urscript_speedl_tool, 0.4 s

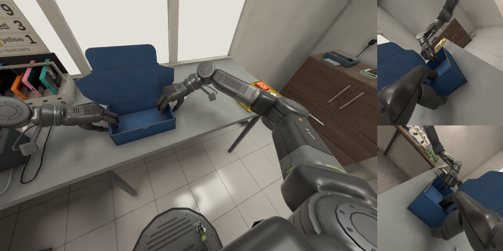R -57 402 387, -38 93 -5, -81 -35 -47, 41, tips 15 11 125, 23 67 125, 6 67 125, -10 40 67, -21 39 60. L -259 408 287, 25 93 28, -86 35 -38, 22, tips 15 -28 125, 23 -65 125, 7 -66 125, -10 -41 67, -21 -39 60. Base. Head -24 40. Camera 445, 8 79 61, 100 -10 0

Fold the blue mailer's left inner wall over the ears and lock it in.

speedl(in_tool([0.002, -0.005, 0.021, 0.00, 0.00, 0.00]), a=5) # right
rq_move(223) # right
set_thumb([0.003, 0.058, -0.013]) # right
set_index([-0.003, -0.025, -0.008]) # right
set_middle([0.000, -0.025, -0.010]) # right
set_ring([0.001, 0.000, -0.008]) # right
set_little([-0.002, 0.001, -0.004]) # right
speedl(in_tool([0.001, 0.000, -0.001, 0.00, 0.00, 0.00]), a=5) # left
rq_move(200) # left
set_thumb([0.000, 0.000, 0.000]) # left
set_index([0.000, 0.000, 0.000]) # left
set_middle([0.000, 0.000, 0.000]) # left
set_ring([0.000, 0.001, -0.003]) # left
set_little([0.000, 0.000, 0.000]) # left
set_base([0.000, 0.000, 0.000])
set_head([0.00, 0.00])
